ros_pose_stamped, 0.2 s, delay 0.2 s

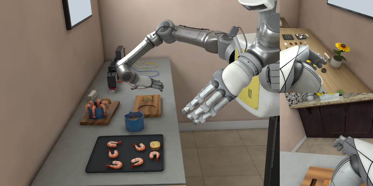R 437 -653 106, -14 -65 -75, -97 23 -2, 104, tips 6 -38 115, 25 142 112, 7 142 113, -12 140 111. L 461 413 447, 65 -39 -65, -49 -87 3, 104, tips 9 10 133, 25 -112 135, 6 -113 135, -11 -113 131. Camera 675 1113 756, -10 -93 -36, -99 13 -7
right_pose: {position: {x: 0.4366, y: -0.6525, z: 0.1062}, orientation: {x: 0.576, y: -0.737, z: 0.227, w: 0.271}}
right_gripper: {position: 0.1037}
right_thumb: {thumb_x: 0.0058, thumb_y: -0.0383, thumb_z: 0.1153}
right_index: {index_x: 0.0249, index_y: 0.1420, index_z: 0.1118}
right_middle: {middle_x: 0.0065, middle_y: 0.1416, middle_z: 0.1129}
right_ring: {ring_x: -0.0121, ring_y: 0.1396, ring_z: 0.1108}
left_pose: {position: {x: 0.4608, y: 0.4135, z: 0.4467}, orientation: {x: 0.881, y: -0.225, z: 0.400, w: 0.117}}
left_gripper: {position: 0.1037}
left_thumb: {thumb_x: 0.0088, thumb_y: 0.0099, thumb_z: 0.1331}
left_index: {index_x: 0.0249, index_y: -0.1125, index_z: 0.1348}
left_middle: {middle_x: 0.0065, middle_y: -0.1125, middle_z: 0.1353}
left_ring: {ring_x: -0.0114, ring_y: -0.1132, ring_z: 0.1313}

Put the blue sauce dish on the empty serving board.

right_pose: {position: {x: 0.4415, y: -0.6401, z: 0.1342}, orientation: {x: 0.559, y: -0.762, z: 0.208, w: 0.253}}
right_thumb: {thumb_x: 0.0055, thumb_y: -0.0386, thumb_z: 0.1151}
right_index: {index_x: 0.0248, index_y: 0.1421, index_z: 0.1121}
right_middle: {middle_x: 0.0062, middle_y: 0.1430, middle_z: 0.1123}
right_ring: {ring_x: -0.0109, ring_y: 0.1434, ring_z: 0.1084}
left_pose: {position: {x: 0.4607, y: 0.4134, z: 0.4468}, orientation: {x: 0.881, y: -0.225, z: 0.400, w: 0.117}}
